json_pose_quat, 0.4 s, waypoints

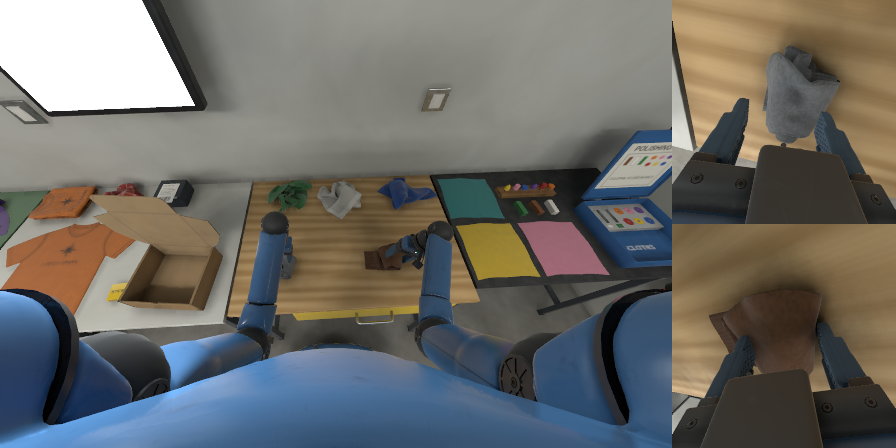R 493 -241 831, 6 41 -91, -13 -90 -41, 68. L 460 214 887, -1 18 -98, 3 -98 -18, 72. Base. Head 0 56. Camera 101 0 1642, 56 0 -83, 0 -100 0
{"right": {"position": [0.493, -0.241, 0.831], "rotation": [0.211, -0.975, 0.072, -0.015], "gripper": 0.068}, "left": {"position": [0.460, 0.214, 0.887], "rotation": [0.088, -0.996, -0.015, 0.002], "gripper": 0.072}, "base": [0.000, 0.000, 0.000], "head": [0.001, 0.977]}

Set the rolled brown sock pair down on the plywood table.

{"right": {"position": [0.493, -0.237, 0.833], "gripper": 0.058}, "left": {"rotation": [0.089, -0.996, -0.015, 0.002]}}
